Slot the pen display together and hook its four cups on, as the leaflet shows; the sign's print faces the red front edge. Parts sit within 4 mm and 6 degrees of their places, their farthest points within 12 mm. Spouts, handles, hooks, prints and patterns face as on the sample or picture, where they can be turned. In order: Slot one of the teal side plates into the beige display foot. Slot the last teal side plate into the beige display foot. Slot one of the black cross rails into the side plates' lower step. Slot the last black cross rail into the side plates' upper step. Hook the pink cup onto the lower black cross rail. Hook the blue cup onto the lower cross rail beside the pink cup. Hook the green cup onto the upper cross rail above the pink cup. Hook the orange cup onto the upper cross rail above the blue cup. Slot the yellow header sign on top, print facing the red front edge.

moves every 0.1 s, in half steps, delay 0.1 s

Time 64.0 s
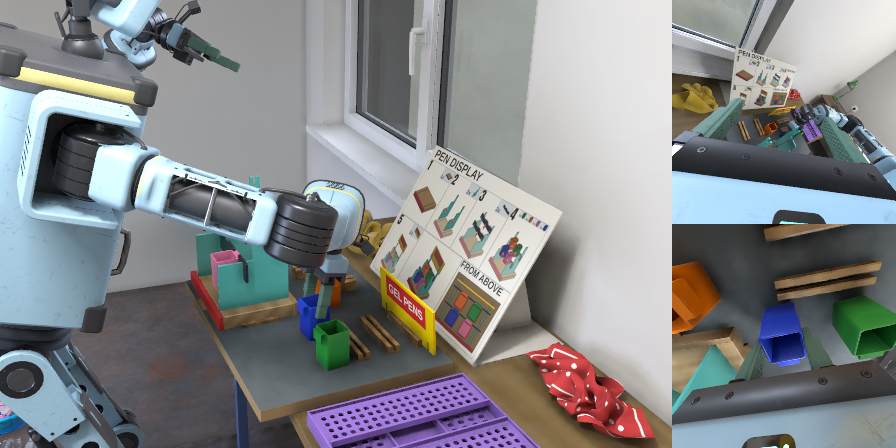C522 R491681578482598491546500411049e488609509 L442577672588531463477459412110e341611716

R512430498508476486500
R515418499512458476500
R513412500517444470500e502446465
R508414504516436468500e499448464
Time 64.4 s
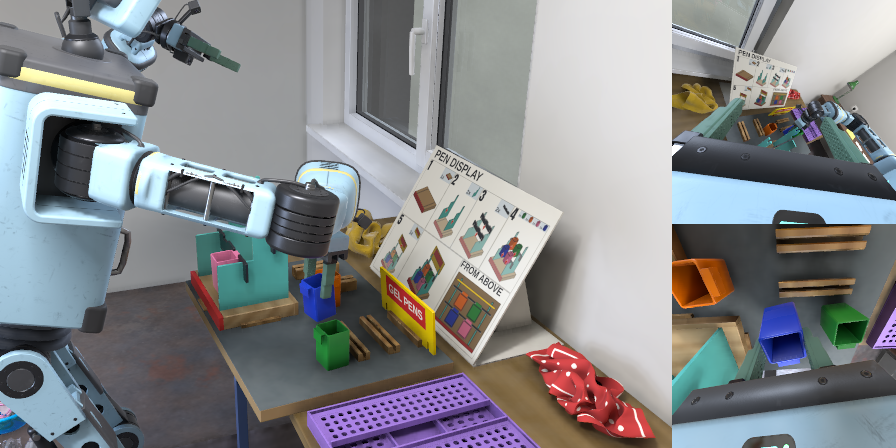C522 R494666578497600496565498424049e489600503 L442577672588531463477459412110e341611716

R500414506513436467500e496454467
R493412511513438467500e495458470
R486412514509438473500e495458474
R478412515504436477500e496458484
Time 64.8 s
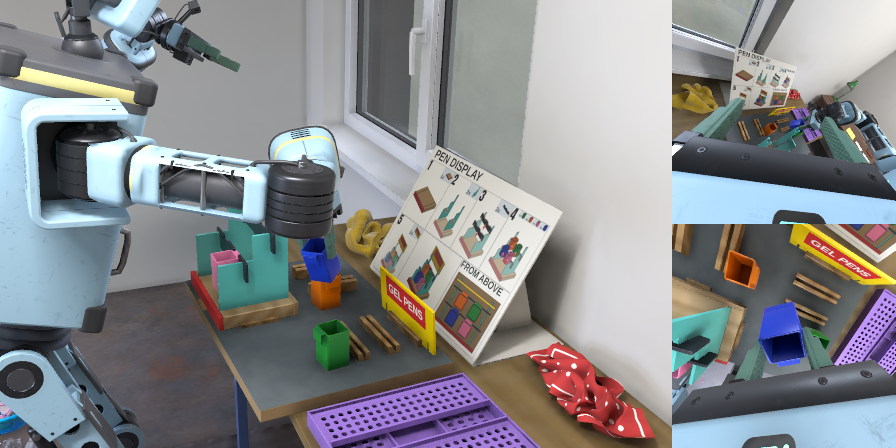C522 R493647580521597510591485462049e488591497 L442577672587531463477459412110e341611716

R468412518497434482500e499454498
R459422522491434488500e503456514
R452424526488434490500
R445434529488434490500
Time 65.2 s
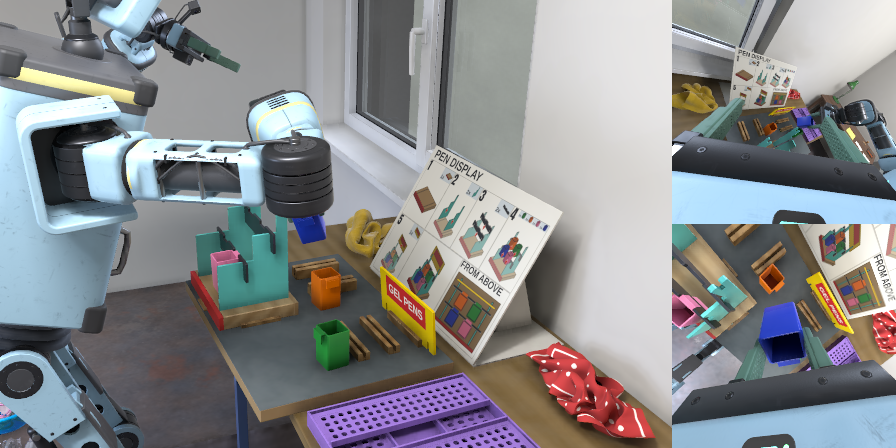C522 R485628584525595519596472510049e488581499 L442577672588531463477459412110e341611716

R436444535488432492500
R431454539488432492500
R428468542488430492500
R425482545490430491500e504476567
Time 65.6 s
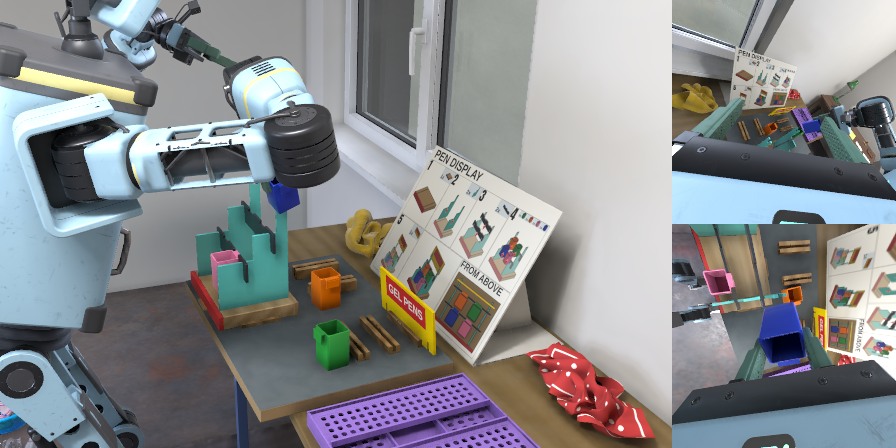C522 R471617591522595523576469557049e490574511 L442577672588531463477459412110e341611716

R424498548488432492500e503480576
R424514548484432491500e500488590
R430528548479434491500e498500597
R436540545477436489500e491504602
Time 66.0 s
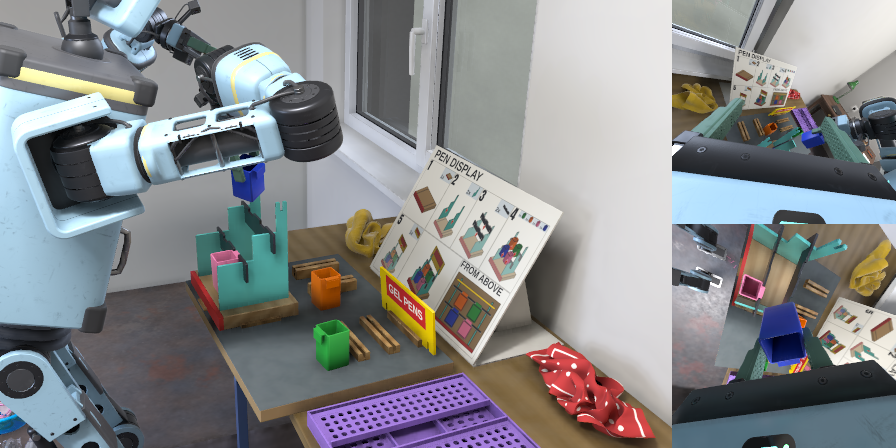C522 R455618601517596522535473590049e490571529 L442577672588531463477459412110e341611716

R441552543476436488500e485510602
R447560541476438488500e481514597
R452570537479442489500
R456578538484446491500
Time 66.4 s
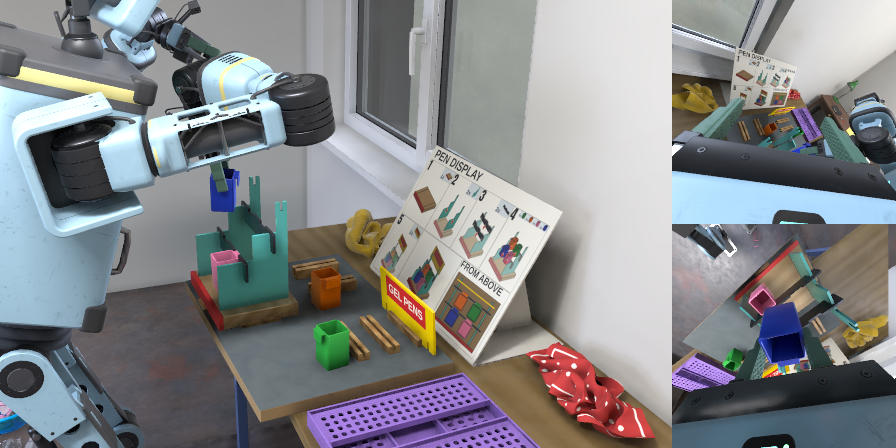C522 R443630611517598512487490599049e485574551 L442577672587531463477459412110e341611716

R464584535489458493500
R469590531492472496500
R477588524495486498500
R486578514
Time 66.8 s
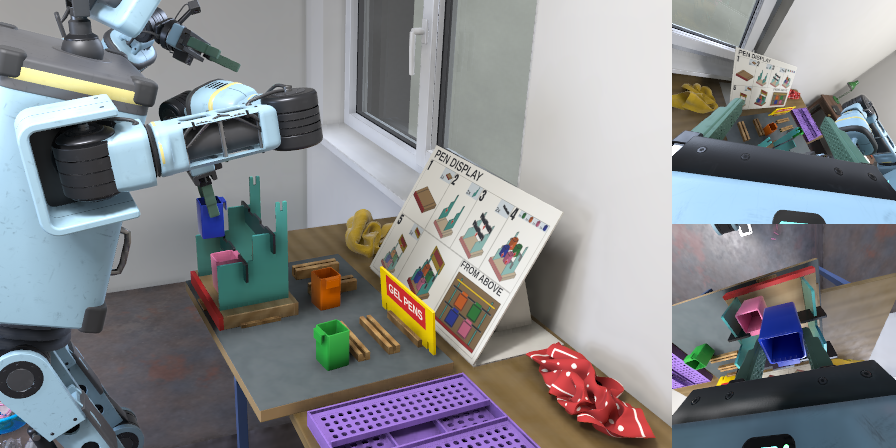C522 R435649618519598508460500592049e481584564 L442577672588531463477459412110e341611716

R494556507
R498536501503500501500
R500518500
R500510500
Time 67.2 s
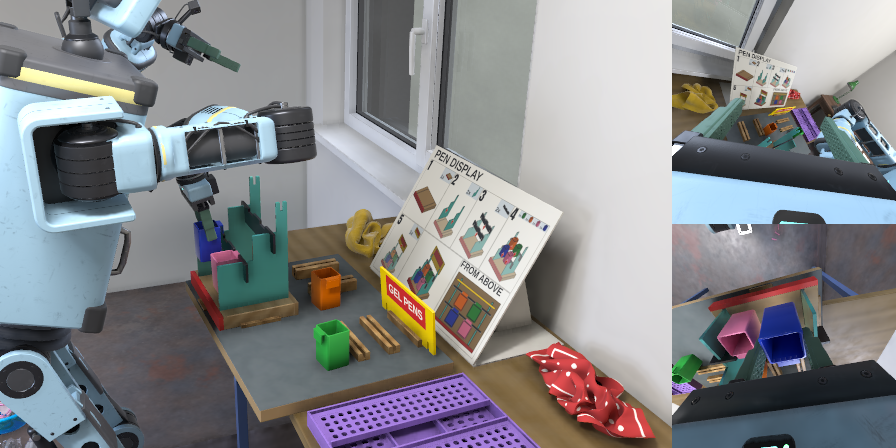C522 R434660619519598509460500592049e480590565 L442577672588531463477459412110e341611716

hold
hold
hold
R510502503
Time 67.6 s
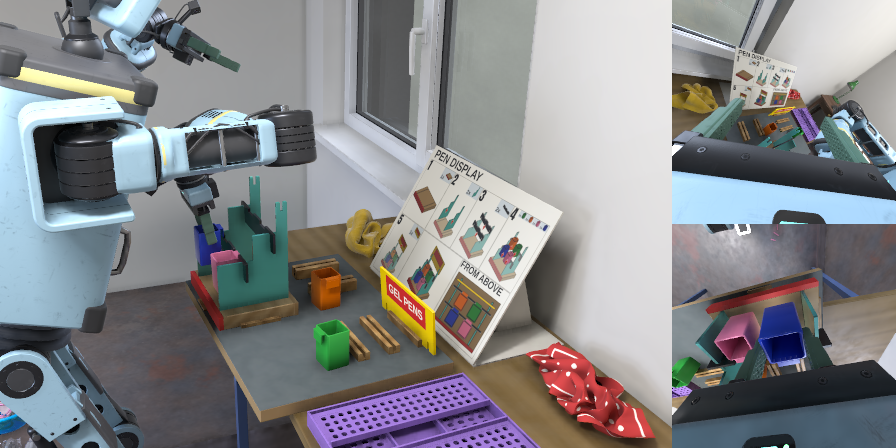C522 R434661619519598509460499592049e480590565 L442577672588531463477459412110e341611716

R517504506
R515508507
R510510505498500501500
R505516502
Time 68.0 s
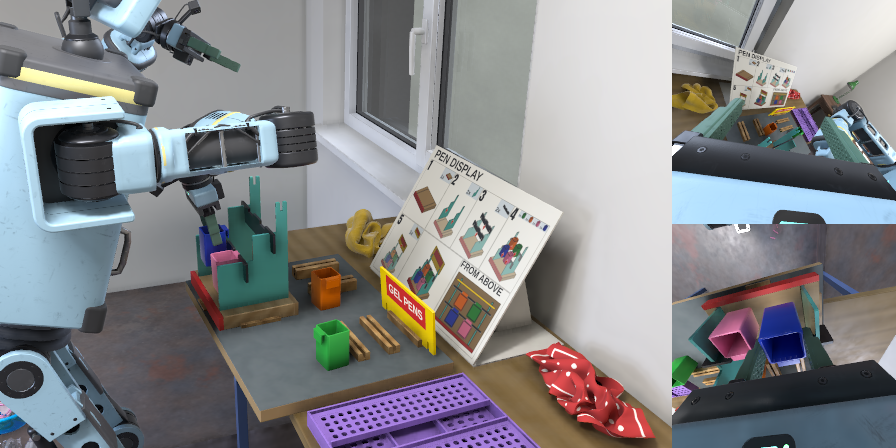C522 R437662621519598508460500592049e480591564 L442577672588531463477459412110e341611716

R503520501
R500524500
R498522501503500501500
R498520501
